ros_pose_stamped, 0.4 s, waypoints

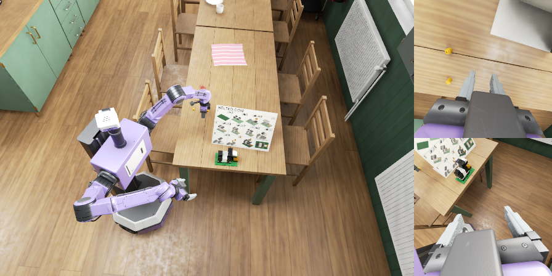R 505 -71 1091, 31 57 -76, 88 -48 0, 94. L 304 601 844, 0 -1 -100, 34 -94 1, 36. Base. Camera 772 -557 2431, -19 51 -84, 91 40 4
right_pose: {position: {x: 0.5054, y: -0.0705, z: 1.0913}, orientation: {x: -0.807, y: -0.479, z: -0.296, w: 0.177}}
right_gripper: {position: 0.0940}
left_pose: {position: {x: 0.3035, y: 0.6007, z: 0.8437}, orientation: {x: 0.985, y: 0.174, z: 0.000, w: 0.004}}
left_gripper: {position: 0.0359}
base: {forward: 0.0000, left: 0.0000, turn_left: 0.000}

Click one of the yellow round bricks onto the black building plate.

right_pose: {position: {x: 0.5056, y: -0.0705, z: 1.0912}, orientation: {x: -0.807, y: -0.479, z: -0.296, w: 0.176}}
left_pose: {position: {x: 0.2906, y: 0.7098, z: 0.7995}, orientation: {x: 0.985, y: 0.174, z: 0.000, w: -0.001}}
base: {forward: 0.0001, left: 0.0000, turn_left: 0.000}
